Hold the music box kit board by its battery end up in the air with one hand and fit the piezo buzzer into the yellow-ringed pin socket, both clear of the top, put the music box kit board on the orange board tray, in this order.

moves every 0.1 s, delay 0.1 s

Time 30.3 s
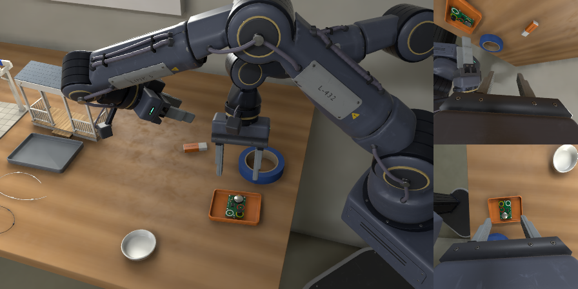C541 R505645394495597477401499516065e585579421 L478620418568561540449500586050e512557385

hold
hold
hold
hold
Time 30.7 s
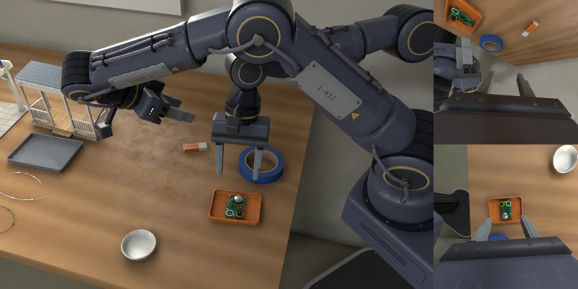C541 R505645394495597476401499516065e585579421 L478620418568561540449500586050e512557385

hold
hold
hold
hold
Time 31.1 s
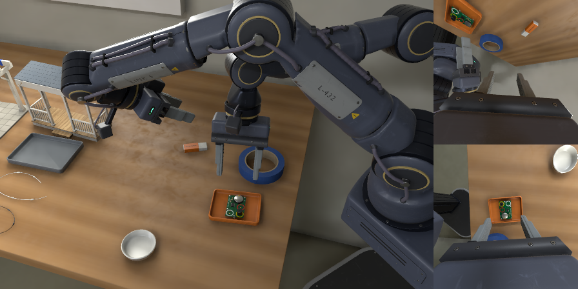C541 R505645394495597476401499516065e585579421 L478620418568561540449500586050e512557385

done
